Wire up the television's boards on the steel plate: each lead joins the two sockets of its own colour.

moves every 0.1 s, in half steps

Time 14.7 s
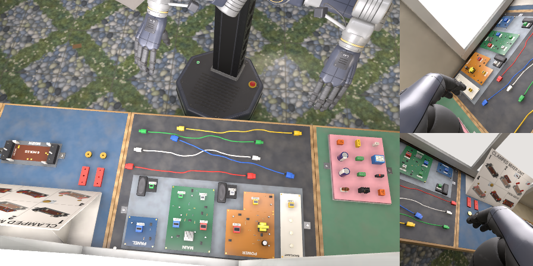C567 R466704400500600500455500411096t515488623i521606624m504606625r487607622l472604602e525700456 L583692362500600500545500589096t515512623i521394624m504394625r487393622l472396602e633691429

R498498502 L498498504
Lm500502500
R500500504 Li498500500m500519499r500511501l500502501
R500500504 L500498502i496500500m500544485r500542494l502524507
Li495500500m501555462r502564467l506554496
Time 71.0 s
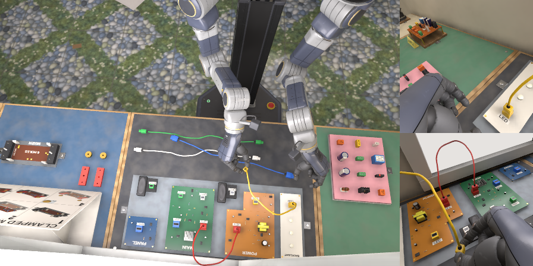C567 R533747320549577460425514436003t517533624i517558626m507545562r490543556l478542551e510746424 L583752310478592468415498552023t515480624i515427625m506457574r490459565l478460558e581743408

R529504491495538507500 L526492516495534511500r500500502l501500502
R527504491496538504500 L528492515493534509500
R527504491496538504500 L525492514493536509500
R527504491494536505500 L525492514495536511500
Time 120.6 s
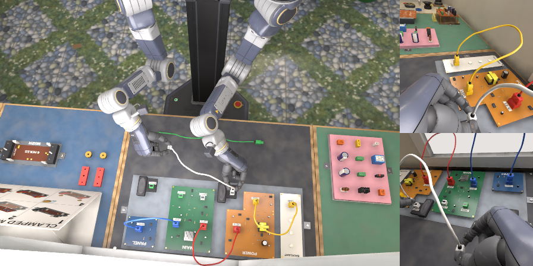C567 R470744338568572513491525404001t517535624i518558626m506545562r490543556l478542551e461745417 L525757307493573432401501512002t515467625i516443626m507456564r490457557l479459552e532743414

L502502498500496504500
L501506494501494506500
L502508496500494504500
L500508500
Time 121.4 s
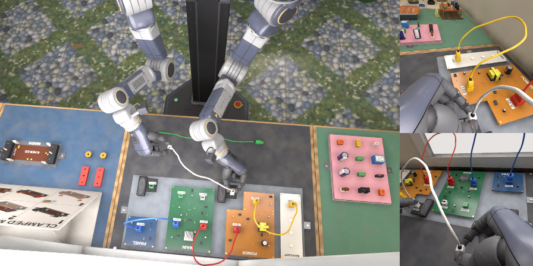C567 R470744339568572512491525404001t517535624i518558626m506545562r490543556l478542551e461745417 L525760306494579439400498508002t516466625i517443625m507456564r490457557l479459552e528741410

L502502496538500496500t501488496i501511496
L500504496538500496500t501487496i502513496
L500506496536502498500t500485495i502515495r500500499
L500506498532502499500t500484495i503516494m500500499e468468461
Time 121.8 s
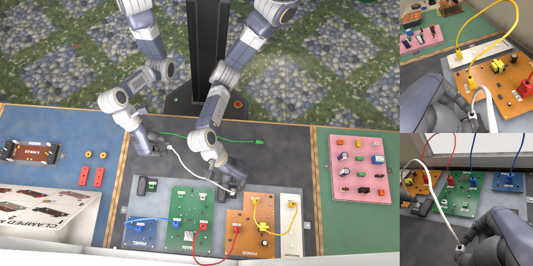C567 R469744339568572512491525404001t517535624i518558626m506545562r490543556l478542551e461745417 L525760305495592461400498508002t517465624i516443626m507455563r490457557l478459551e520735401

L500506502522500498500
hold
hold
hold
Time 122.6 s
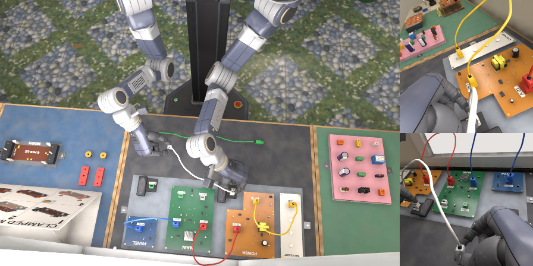C567 R470744339568572513491525404001t517535624i518558626m506545562r490543556l478542551e461745417 L525760306498595469400500509001t517465624i521443626m507455563r490457556l478459551e517732398

L499512506499506488500t501469486i501531483
L502516504501506492500t503468485
L503522506503504494500t507469485
L501528508504504496500m500500499
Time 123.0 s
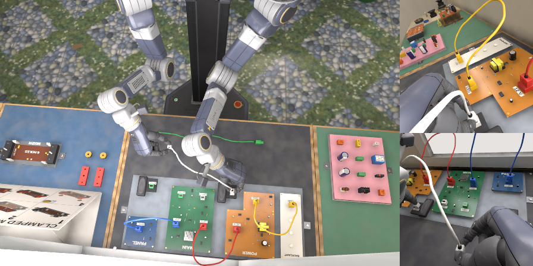C567 R469744339569572512491525404001t517535624i518558626m506545562r490543556l478542551e461745417 L525760306504595468401508512000t513464624i517444625m507455563r490457556l478459551e518733399

L501532508504504496500t505470486
L501534506504504498500
hold
hold
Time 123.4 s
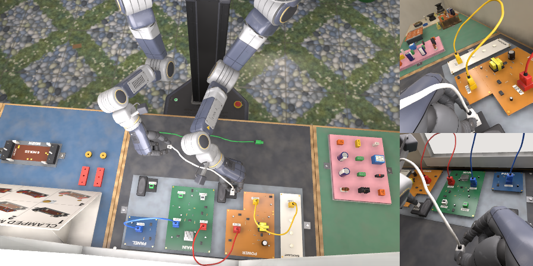C567 R469744339569572512491525404001t517535624i518558626m506545562r490543556l478542551e461745417 L524761306505594466402510514000t515463623i517442626m507455563r490457556l478459551e519734400

L502518504506496503500
L504510502507494507500
L502508502505496508500
hold
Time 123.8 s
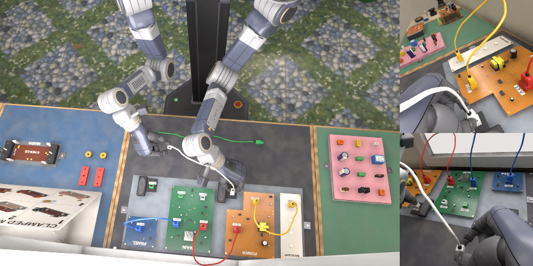C567 R469745338569572513491526404001t517535624i518558626m506545562r490543556l478542551e461745417 L525761306502595468401506512000t515464623i517443626m507455563r490457556l478459551e518733399

hold
L500510504502500500500
hold
hold
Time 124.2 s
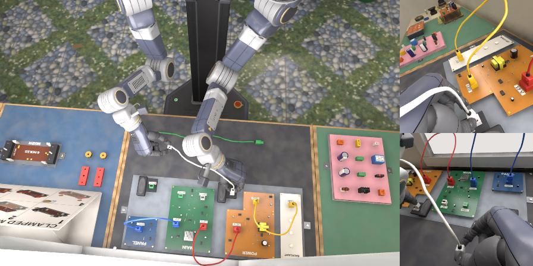C567 R470744339568572512491525404001t517535624i518558626m506545562r490543556l478542551e461745417 L525761306502595469401506511000t515464623i517442626m507455563r490457556l478459551e518733399

hold
hold
L502510500502492504500
L502510498503484508500
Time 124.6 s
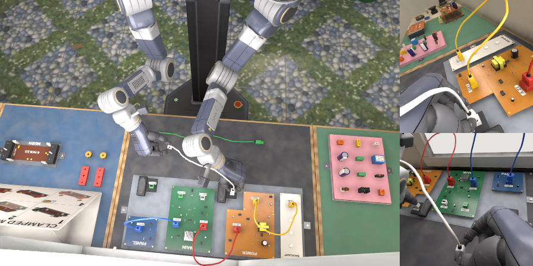C567 R470744339568572512491525404001t517535624i518558626m506545562r490543556l478542551e461745417 L525761306502595469401505509000t515464623i517443626m507455562r490457556l478459551e517733398

L502510498503488506500
hold
hold
hold
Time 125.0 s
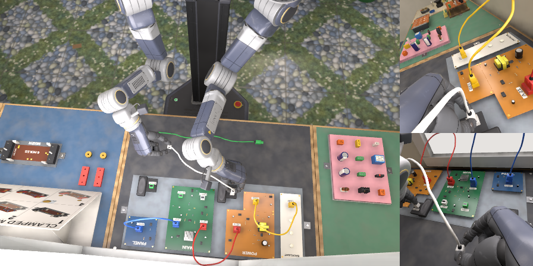C567 R469744339569572512491525404001t517535624i518558626m506545562r490543556l478542551e461745417 L525761306501595469400503504000t514464623i517443626m507455562r490457556l478459551e516731396

hold
L502512502502498498500t505470486i506533483
L500514502i506533482
L500518502502498496500
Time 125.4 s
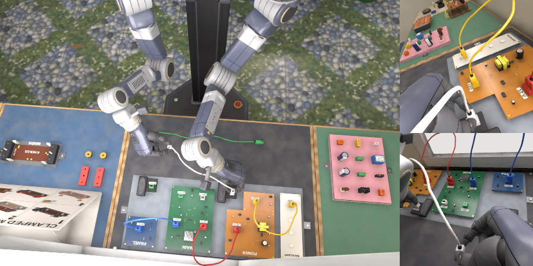C567 R469744339569572512491525404001t517535624i518558626m506545562r490543556l478542551e461745417 L525761306503595469400504503000t515463623i516442626m507455562r490457556l478459551e516731396

L502522502
L502526502502498498500
L502528502502498498500
L502524502
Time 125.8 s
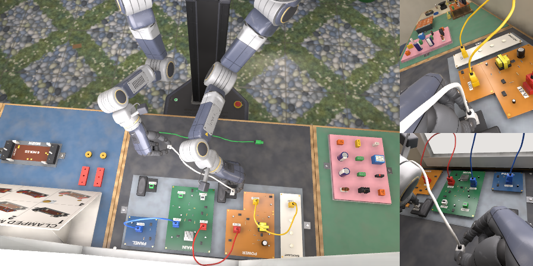C567 R469744339569572512491525404001t517535624i518558626m506545562r490543556l478542551e461745417 L524762306506595469400506501000t515463623i516442626m507455562r490457556l478459551e516731396

hold
L502510502
L504500502502502504500
L504500502
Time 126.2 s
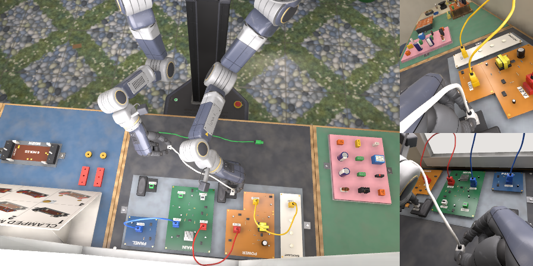C567 R469745338569572513491526404001t517535624i518558626m506545562r490543556l478542551e461745417 L525762306504595469400505501000t515464623i516443626m507455562r490457556l478459551e516731396

hold
hold
hold
R506500499500506502500 L502500502t503476490i504526488
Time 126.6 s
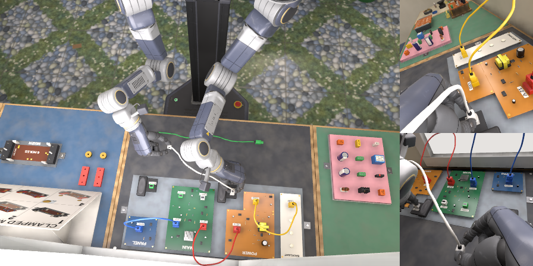C567 R469744339569572512491525404001t517535624i518558626m506545562r490543556l478542551e461745417 L525762306504595469400505502000t515464623i516443626m507455562r490457556l478459551e516731396

R512502497500512502500 L502498504t501492497i501509497
R520502494498522504500 L501492512t500501500i500499500
R525502489496530504500 L502482524t500502500i499498500
R529502489494534505500 L504470540500502502500t499503500i499497500
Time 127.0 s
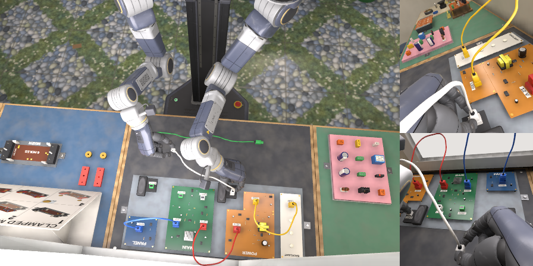C567 R473745336568574501475524406001t517535624i518558626m506545562r490543556l478542551e460746423 L525761308504595470400505502003t515466624i516441626m507455562r490457556l478459551e516732398

R531502491494536505500 L507466548498506502500t499504500i499496500
R531504489497538506500 L512474543498514502500t500511500i499488499m500501505r500501502l500500503
R533504487497538506500 L519480532496522504500t500510500m500501504r500502506l500501503
R533504485496538504500 L526486520497528506500m500501508r500501504l501502506
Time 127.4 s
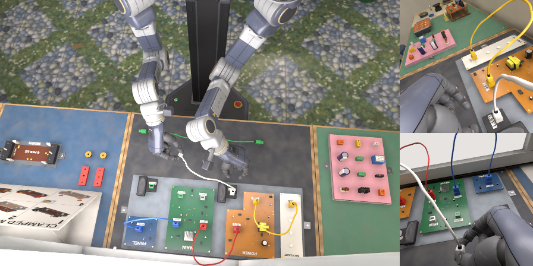C567 R480746332561576480449520416001t517535624i518558626m506545562r490543556l478542551e457747430 L527754317498595468401502512016t515475624i515431625m507456566r490459559l478459553e522738406

R533504487496536504500 L529492513495532509500i500497500m499500506r500501503
R533504487494536505500 L529492511493534509500t501502501m499500506r500500502l500500503
R533502487495538507500 L529492509493536509500m500500504l500500502
R531504487497538506500 L529492509495536509500m500500502r500500502l500500502
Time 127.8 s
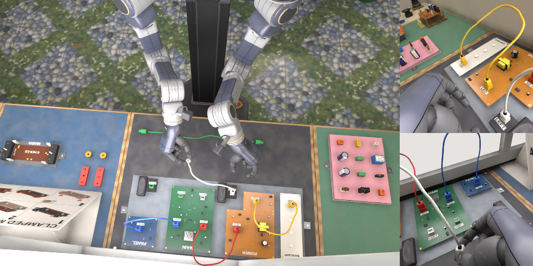C567 R486747328550578462427515433001t517535624i518558626m506545562r490543556l478542551e459747429 L533753319483593466407497538021t515478624i515428625m506456573r490459562l478460558e533744413

R531504485496538504500 L529492509495534509500m500500501r500500502
R531504485496538504500 L529492509493534509500r500500502
R533504485497538506500 L529492509493534509500r500500502
R533504487497538506500e558482476 L527492511495534509500
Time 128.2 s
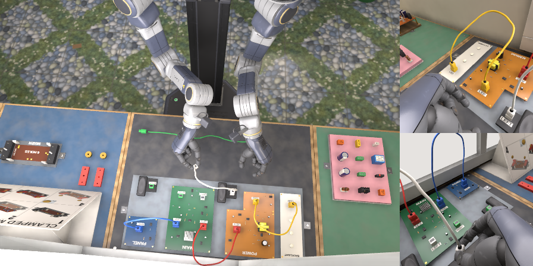C567 R493748324534578448410510457001t517535624i518558626m506545562r490543556l478542551e468744423 L539751321468590468421494561022t515479625i515428625m506456574r490459565l478461559e544746419

R533504485494536505500e560478476 L529492509495534509500r500501501
R530504483494536505500 L527492509493534509500
R526506477496536504500 L527492509493534509500
R519514466496534504500 L527492509493536509500
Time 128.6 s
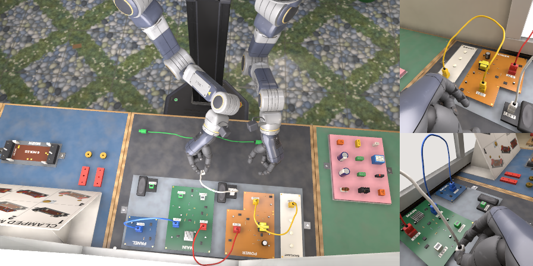C567 R499749319514577438402505483001t517535624i518558626m506545562r490543556l478542551e481739417 L545749323455586475440492580022t515479625i515428625m506456574r490460566l479461559e549747423

R509522453496532504500 L525492508493536509500
R500526444498528504500 L525492508495534509500
R496528442498524504500 L525492508495534509500
R494524456498518502500 L525492508493536507500e469494449
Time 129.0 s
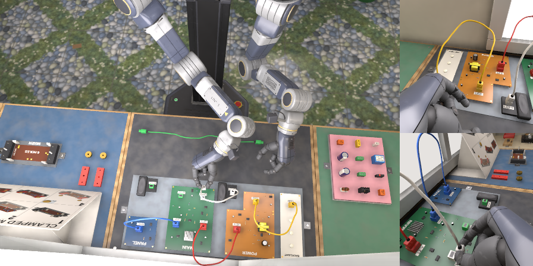C567 R500755307497576435400501505001t517535624i518558626m506545562r490543556l478542551e490729405 L550748324444581484464493593022t515479625i515428625m506456574r490460566l479461559e546747418

R495516474498512500500 L525492510493536507500
R497506488 L523490510493536509500
L525490510495534509500
R500500504500500500500 L523492508495532507500
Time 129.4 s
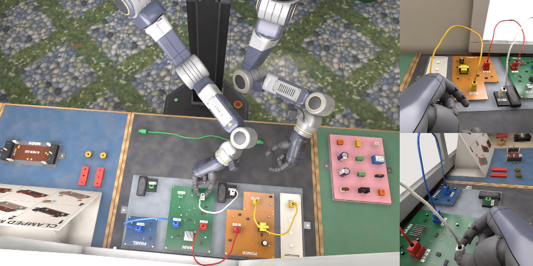C567 R499757303494576435401501511001t517535624i518558626m506545562r490543556l478542551e491726401 L556746326436577496490496599022t515479625i515428625m506456574r490460566l479461559e542744403

L521492506495530507500
L515494505496524504500
L509496505496516502500
R496498502 L502496504
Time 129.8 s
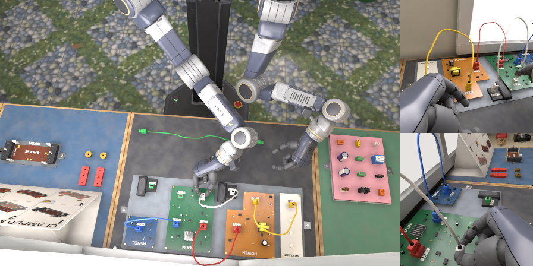C567 R500757303493576435401501511001t517535624i518558626m506545562r490543556l478542551e492726401 L560745327433574506509500600021t515479625i515428625m506456574r490460566l479461559e545741393

L500498502500502500500
hold
L498498502
hold
hold
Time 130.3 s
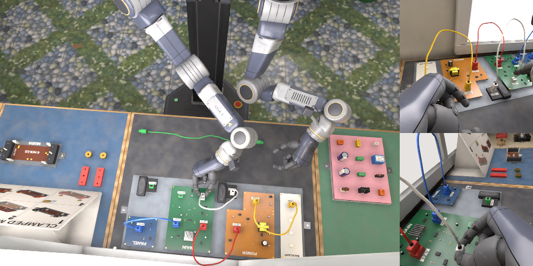C567 R499757303493576435401501511001t517535624i518558626m506545562r490543556l478542551e491726401 L560744328433574507510500600021t515479625i515428625m506456574r490460566l479461559e545741393

hold
L496498502
hold
R496498502
hold
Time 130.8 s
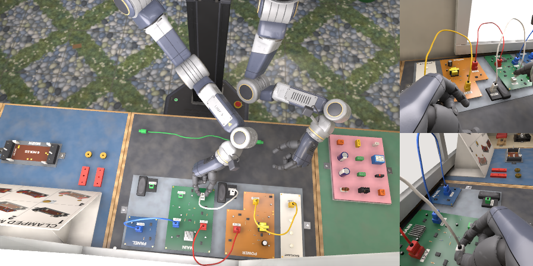C567 R499757303493576435401501511001t517535624i518558626m506545562r490543556l478542551e491726401 L560744328433574506510500600021t515479625i515428625m506456574r490460566l479461559e545741393

hold
hold
R500504500500498504500
R500508498501496506500
R498508498
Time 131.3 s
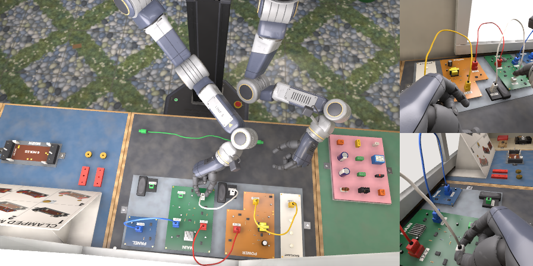C567 R499758303492576435400498510001t517535624i518558626m506545562r490543556l478542551e491726400 L560744328433574506510500600021t515479625i515428625m506456574r490460566l479461559e545741393

R498508500
R498508502502500500500
R498508502506500501500
R498506500518500498500
